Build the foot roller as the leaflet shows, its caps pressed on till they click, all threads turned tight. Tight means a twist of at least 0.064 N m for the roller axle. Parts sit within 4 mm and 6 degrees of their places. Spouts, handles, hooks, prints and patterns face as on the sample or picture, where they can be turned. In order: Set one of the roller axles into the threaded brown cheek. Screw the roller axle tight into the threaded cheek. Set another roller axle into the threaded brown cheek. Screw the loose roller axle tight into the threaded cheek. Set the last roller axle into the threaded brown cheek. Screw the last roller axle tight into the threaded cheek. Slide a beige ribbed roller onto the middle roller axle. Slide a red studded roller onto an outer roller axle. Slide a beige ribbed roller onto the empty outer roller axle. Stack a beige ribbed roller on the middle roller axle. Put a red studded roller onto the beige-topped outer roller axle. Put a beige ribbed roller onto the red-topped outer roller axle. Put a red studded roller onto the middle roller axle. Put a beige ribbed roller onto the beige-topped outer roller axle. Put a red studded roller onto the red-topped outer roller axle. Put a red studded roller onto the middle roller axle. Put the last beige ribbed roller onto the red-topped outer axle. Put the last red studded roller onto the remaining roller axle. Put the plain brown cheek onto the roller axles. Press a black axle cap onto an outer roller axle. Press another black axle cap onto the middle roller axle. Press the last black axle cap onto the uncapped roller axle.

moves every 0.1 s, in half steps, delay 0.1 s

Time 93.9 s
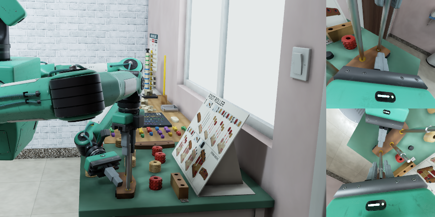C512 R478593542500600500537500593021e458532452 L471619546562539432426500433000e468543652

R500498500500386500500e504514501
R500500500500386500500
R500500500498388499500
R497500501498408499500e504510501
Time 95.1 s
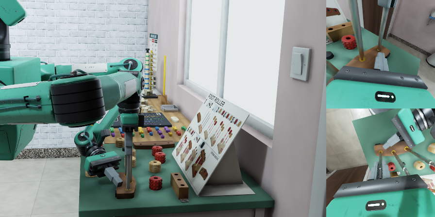C512 R478593542500600500493500600011e459534452 L471619546562539432426500433000e468543652

R498498499500608500500
R498498499500608500500
R498498499498608499500e499482504
R498498499498606499500
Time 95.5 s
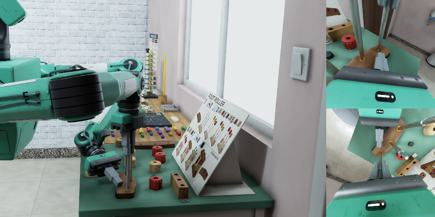C512 R478593542500600500565500576011e458532452 L471619546562539432426500433000e468543652

R498498499498608499500
R498498499498608499500
R498498499500608500500e498482506
R498498499500608500500
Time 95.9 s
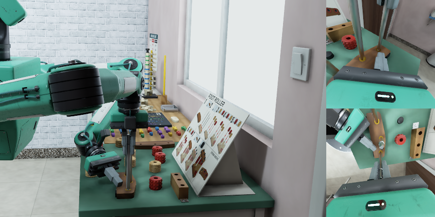C512 R478593543500600501600500509011e458529452 L471619546562539432426500433000e468543652

R498498499498606499500
R498498499498608499500
R498500499500608500500e498482506
R498500499500608500500
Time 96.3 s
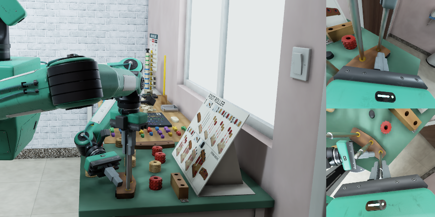C512 R478593542501600500578500437011e457526453 L471619546562539432426500433000e468543652

R497500501500608500500
R498500499500608500500e497484507
R497500501500608500500
R497500501500608500500
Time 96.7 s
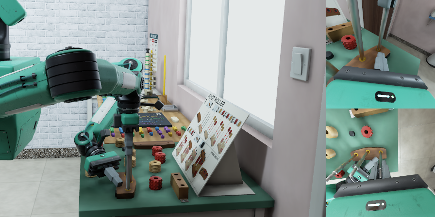C512 R478593542501600501511501401011e456522453 L471619546562539431426500433000e468543652

R497500501500608500500e497478507
R497500501499608502500
R497500501499606502500
R497500501500606500500
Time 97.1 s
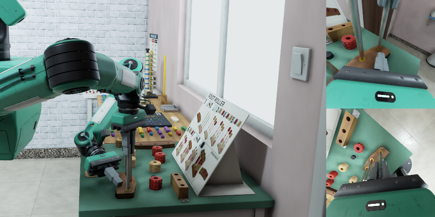C512 R478593542501600501446501416011e455517454 L471619546562539432426500433000e468543652

R497500501498604499500
R497500501498588499500e498480510
R497500501500562500500
R497500501500534500500
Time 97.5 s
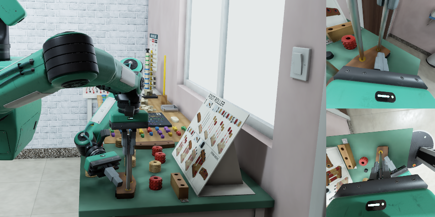C512 R478593542501600500404501472011e454514456 L471619546562539432426500433000e468543652

hold
hold
hold
R497500501499478502510
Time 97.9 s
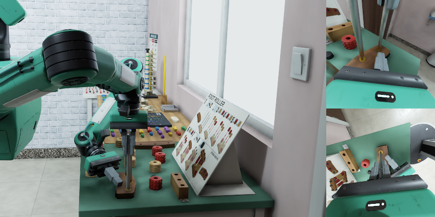C512 R478593542501600500401501487011e454513456 L471619546562539432426500433000e468543652

R497500501499452502500
R497498501500424500500
R499498502500404500500e505516498
R500500500498394499500
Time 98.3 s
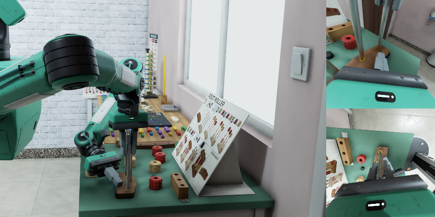C512 R478593542500600500413501450021e455515455 L471619546562539432426500433000e468543652

R499498502500392500500
R499498502500392500500
R500498500500392500500e505516498
R500500500500392500500
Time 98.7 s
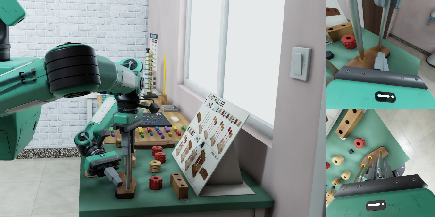C512 R478593542500600500474500404021e456520454 L471619546562539432426500433000e468543652

R499498502500394500500
R497500501500392500500
R500500500500392500500e504516500
R500500500500392500500
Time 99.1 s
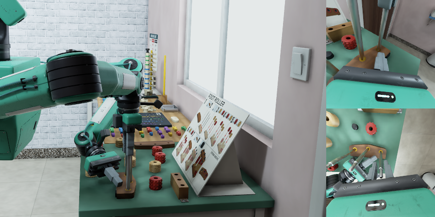C512 R478593542500600500549500413021e457523453 L471619546562539432426500433000e468543652

R500498500500392500500
R497500501500392500500e504514500
R497500501498392499500
R499498502498392499500
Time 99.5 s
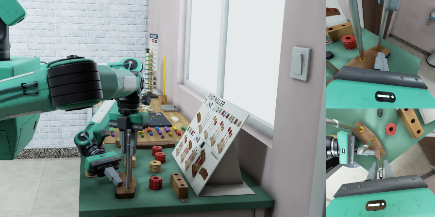C512 R478593542501600500596500472021e457526452 L471619546562539432426500433000e468543652

R500498500499392502500
R500500500499392502500e503514499
R498500499500392500500
R499498502500392500500
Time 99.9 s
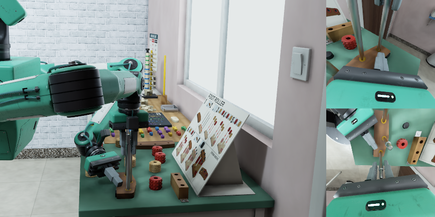C512 R478593542500600500588500547021e458529452 L471619546562539432426500433000e468543652

R499498502500392500500e504516500
R499500502499392502500
R497500501500392500500e503508503
R498500499500392500500
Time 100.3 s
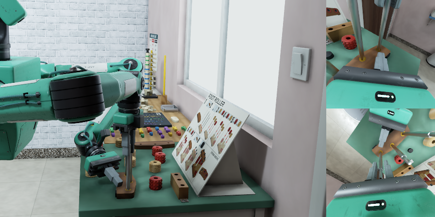C512 R478593542500600500529500596021e459532452 L471619546562539432426500433000e468543652

R500498500498394499500
R500500500498394499500
R499500502500396500500e503510503
R497500501499412502500
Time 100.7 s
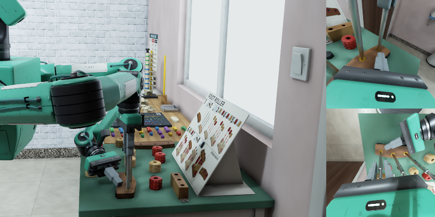C512 R478593542501600500454500589021e459535452 L471619546562539432426500433000e468543652

R497498501500440500479
R499498502500488500500
R500498500500532500500
R499498502500572500500
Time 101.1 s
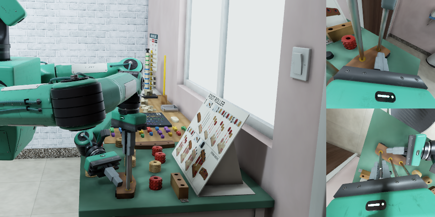C512 R478593542500600500428500570011e459536451 L471619546562539432426500433000e468543652

R497498501500596500500e499484504
R497498501501606498500
R497498501499606497500
R500498500500608500500
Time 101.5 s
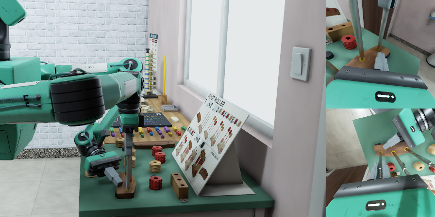C512 R478593542500600500482500598011e459534452 L471619546562539432426500433000e468543652

R500498500500610500500e499486504
R499498502498608499500
R497498501499606497500
R498498499499606497500e499484504
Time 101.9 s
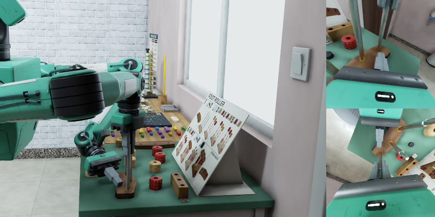C512 R478593542500600500564500577011e458531452 L471619546562539432426500433000e468543652

R498498499500608500500
R498498499500610500500
R498498499500608500500e499484508
R498498499498608499500
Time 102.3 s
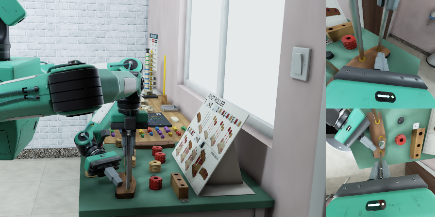C512 R478593542500600501598499520011e458529452 L471619546562539432426500433000e468543652

R497498501498608499500
R498498499500608500500
R498498499500606500500e498482506
R497498501500608500500
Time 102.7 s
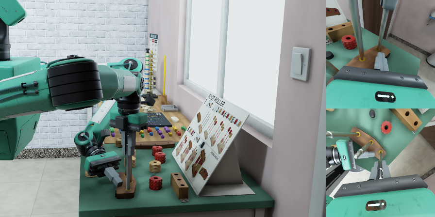C512 R478593542501600501578500438011e457526453 L471619546562539432426500433000e468543652

R497498501500608500500
R497498501500608500500e499484508
R497498501500606500500
R497498501500608500500
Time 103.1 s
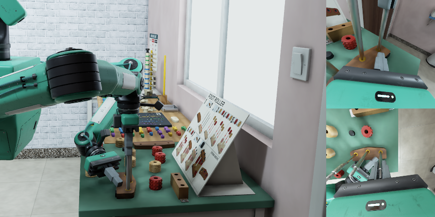C512 R478593542501600501512501401011e456522453 L471619546562539432426500433000e468543652

R497500501499608502500e498480510
R497500501499608502500
R497498501500606500500
R497498501500606500500
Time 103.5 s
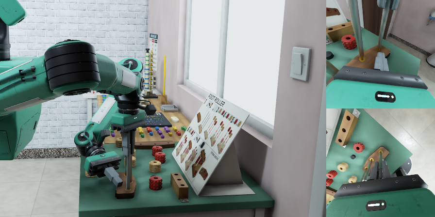C512 R478593542501600501439501420011e456518454 L471619546562539432426500433000e468543652

R497498501499604502500e498478512
R497500501499586502500
R497498501498564499500
R497498501498534499500
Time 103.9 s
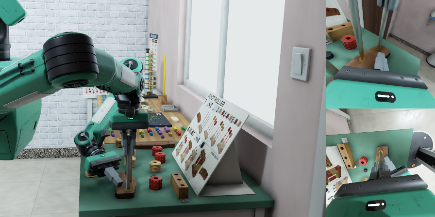C512 R478593542501600501403501475011e454514455 L471619546562539432426500433000e468543652

hold
R497498501499502502500
hold
R497498501
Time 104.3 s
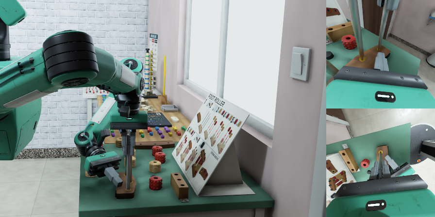C512 R478593542501600501401501486011e454514456 L471619546562539432426500433000e468543652

R497498501500494500510
R497498501500476500500
R497498501497454501500
R500500500497428501500
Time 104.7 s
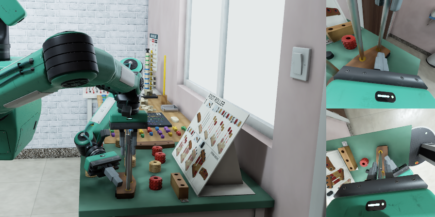C512 R478593542501600500403501475021e454514456 L471619546562539432426500433000e468543652

R499500502500406500500e506518496
R500500500500396500500
R500498500500392500500
R500500500499392502500
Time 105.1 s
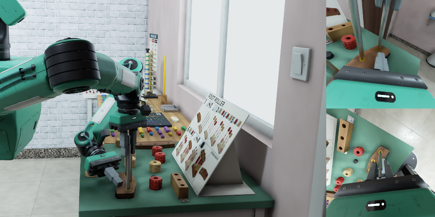C512 R478593542501600500440500420021e455517455 L471619546562539432426500433000e468543652

R499500502499392502500e505516498
R499500502500392500500
R497498501500394500500
R498498499500392500500
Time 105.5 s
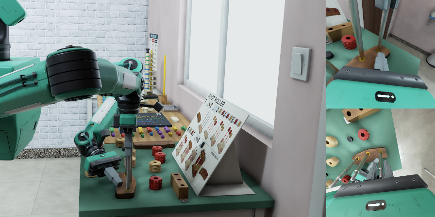C512 R478593542500600500513500401021e456521454 L471619546562539432426500433000e468543652

R500498500500392500500e503514497
R500500500500392500500
R499498502500392500500
R499500502500392500500e504516500
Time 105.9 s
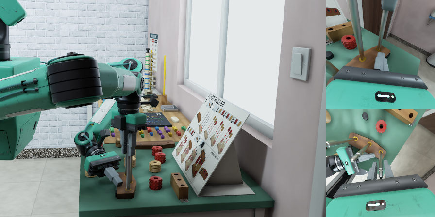C512 R478593542501600500579500438021e457525453 L471619546562539432426500433000e468543652

R498500499500392500500
R498500499499394502500
R500498500499394502500e504514500
R499498502500392500500
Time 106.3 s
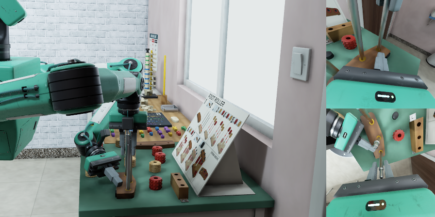C512 R478593542500600500599500511021e458528452 L471619546562539432426500433000e468543652

R499498502500392500500
R497500501500392500500e504512501
R499500502500392500500
R499500502500394500500
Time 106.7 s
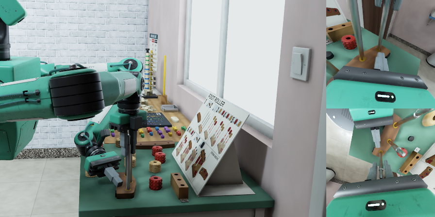C512 R478593542500600500563500578021e458531452 L471619546562539432426500433000e468543652

R500500500500392500500
R500498500498392499500e503512499
R498498499498392499500
R497498501499394502500e503506503
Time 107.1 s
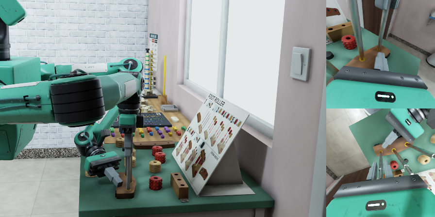C512 R478593542501600500500500600021e459534452 L471619546562539432426500433000e468543652

R499500502499396502500
R499500502500414500500
R497500501500440500479
R498498499500486500500
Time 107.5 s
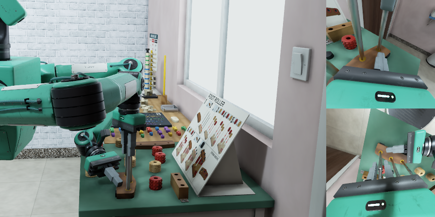C512 R478593542500600500431500572021e459536452 L471619546562539432426500433000e468543652

R500498500500532500500
R499498502500572500500e499490502
R499498502498596499500
R497498501499606497500e499482504
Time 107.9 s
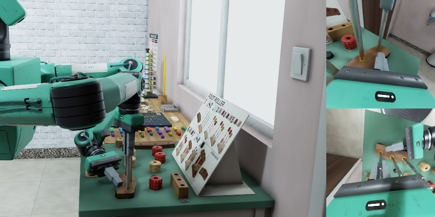C512 R478593542500600500454500589011e459536452 L471619546562539432426500433000e468543652

R497498501501608498500
R499498502501608498500
R500498500500608500500e500486506
R500498500500606500500
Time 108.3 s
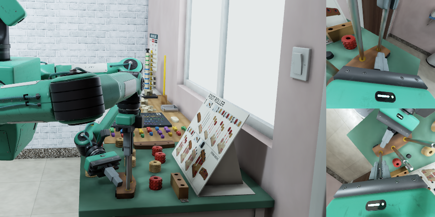C512 R478593542500600500530500596011e459533452 L471619546562539432426500433000e468543652

R497498501499606497500
R498498499499608497500
R498498499498608499500e499484504
R500498500498608499500
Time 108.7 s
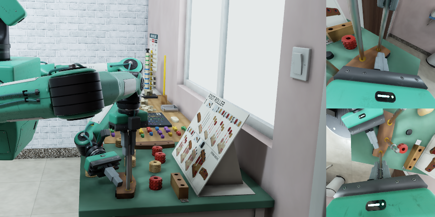C512 R478593542500600501588499548011e458531452 L471619546562539432426500433000e468543652

R498498499498606499500
R498498499500608500500e499486504
R498498499500608500500
R497500501498608499500
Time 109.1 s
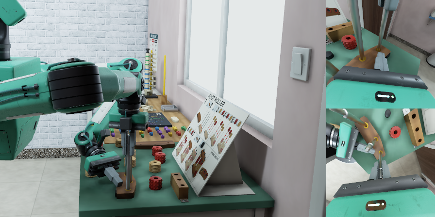C512 R478593542500600501596500472011e457528452 L471619546562539432426500433000e468543652

R497500501498608499500e500482506
R498500499500608500500
R497498501500606500500
R497500501500608500500e498482506
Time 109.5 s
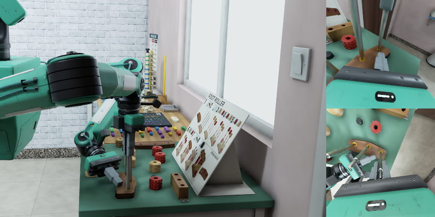C512 R478593542501600501558500418011e457524453 L471619546562539432426500433000e468543652

R497500501500606500500
R497500501500608500500
R497500501500608500500e497482507
R497500501500608500500
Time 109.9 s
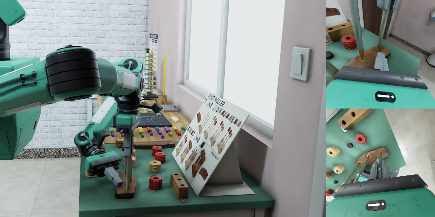C512 R478593542501600501474501403011e456521454 L471619546562539432426500433000e468543652

R497500501500606500500
R497500501500606500500
R497500501499604502500e498478512
R497500501499586502500
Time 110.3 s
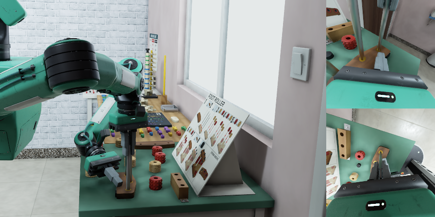C512 R478593542501600501414501448011e455517455 L471619546562539432426500433000e468543652

R497500501498564499500
R497500501498534499500
hold
hold
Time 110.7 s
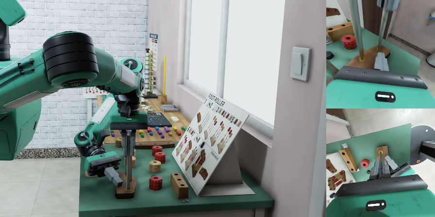C512 R478593542501600500401501485011e454514456 L471619546562539432426500433000e468543652

R497500501500478500510
R497500501500452500500
R497500501497422501500
R499498502497402501500
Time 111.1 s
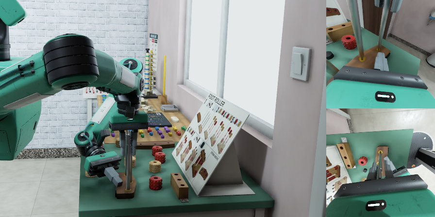C512 R478593542501600501407501463021e455515455 L471619546562539432426500433000e468543652

R499498502500392500500e506518496
R500498500500390500500
R500498500500390500500
R500500500500388500500e505520498
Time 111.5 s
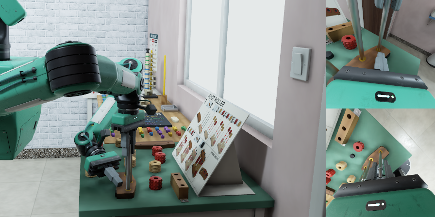C512 R478593542501600500459500409021e456519454 L471619546562539432426500433000e468543652

R500500500500390500500
R497500501500390500500
R497500501500390500500
R500498500500388500500e504512501
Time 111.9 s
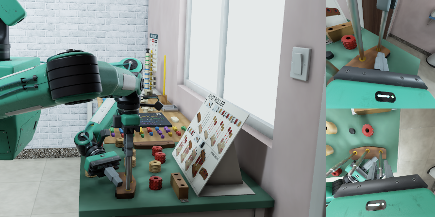C512 R478593542501600500537500407021e457523453 L471619546562539432426500433000e468543652

R500498500499390502500
R499498502500390500500
R499500502500390500500
R498500499500390500500e504514501
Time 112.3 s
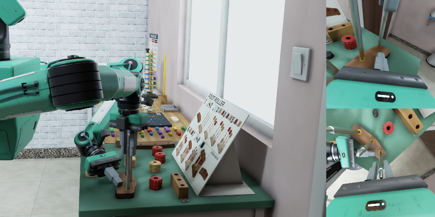C512 R478593542500600500592500462021e457526453 L471619546562539432426500433000e468543652

R498500499500390500500
R499498502500390500500
R499498502500388500500
R500498500497388501500e504508501
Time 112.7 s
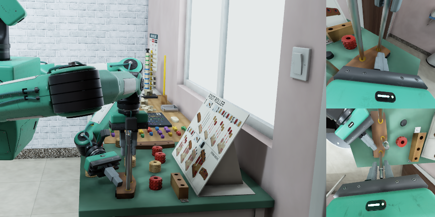C512 R478593542501600500592499539021e458530452 L471619546562539432426500433000e468543652

R498500499497390501500
R499500502500392500500
R499500502500390500500e503518497
R500498500500390500500
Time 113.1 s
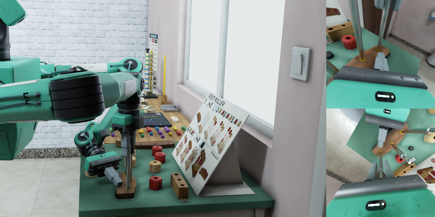C512 R478593542501600500536500593021e459532452 L471619546562539432426500433000e468543652

R497498501499390502500e504510501
R497500501499390502500
R499500502500388500500
R500500500500392500500e502510501
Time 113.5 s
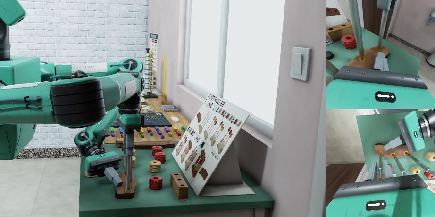C512 R478593542500600500459500591021e459535452 L471619546562539432426500433000e468543652

R500498500500412500500
R499498502498440499486
R497498501500486500500
R497500501500534500500
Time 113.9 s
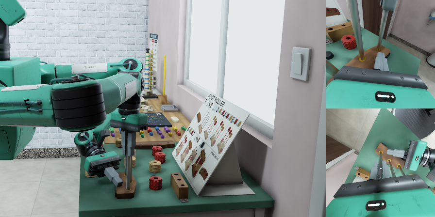C512 R478593542500600500417500556011e459537452 L471619546562539432426500433000e468543652

R497500501500576500500e499490502
R497500501500602500500
R497500501501612498500
R499500502501614498500e499490502
